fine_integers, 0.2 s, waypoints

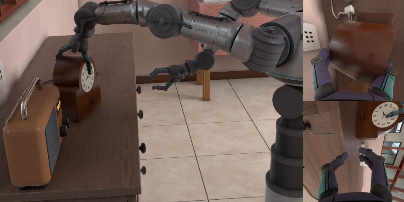R 419 132 51, 60 73 -34, 22 26 94, 18, tips 0 -15 96, 8 15 97, -8 15 97. L 536 346 147, 51 2 -86, -75 -48 -46, 83, tips 0 55 92, 8 -41 97, -8 -42 96. Camera -497 1123 539, 63 -68 -38, -74 -67 -4
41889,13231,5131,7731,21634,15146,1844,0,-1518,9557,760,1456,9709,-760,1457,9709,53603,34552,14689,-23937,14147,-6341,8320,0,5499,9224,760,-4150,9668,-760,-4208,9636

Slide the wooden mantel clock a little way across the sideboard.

41859,13224,5175,7720,21629,15144,1837,0,-1586,9524,760,1485,9716,-760,1485,9716,53556,34390,14525,-23972,14166,-6319,7048,0,3605,9830,760,-983,9567,-760,-1043,9531
